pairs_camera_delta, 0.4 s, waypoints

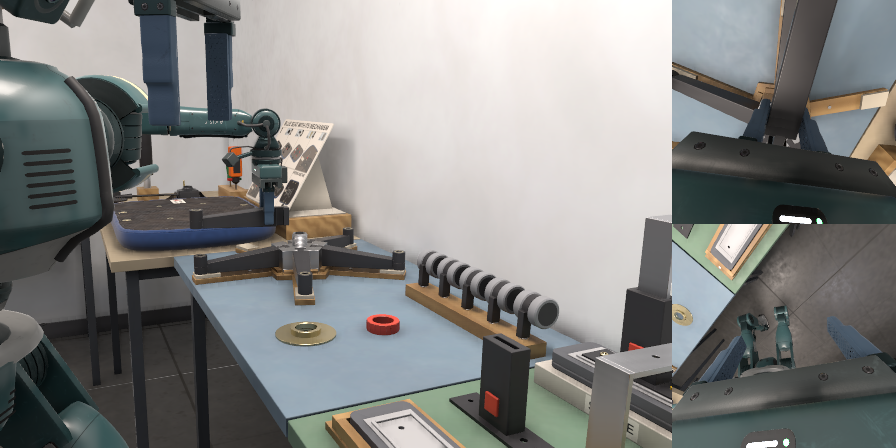R -113 -93 488, -1 98 20, -14 20 -97, 110. L -155 -16 1365, -1 98 20, -30 -20 93, 37. Base. Camera 391, 1 -98 -20

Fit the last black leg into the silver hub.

R: position x=+0 y=+0 z=+0 | L: position x=+10 y=-8 z=+34 rotation rx=-0.3 ry=+25.1 rz=+5.1 grip=-9 | base forward=+0 left=+0 turn_left=+0.0
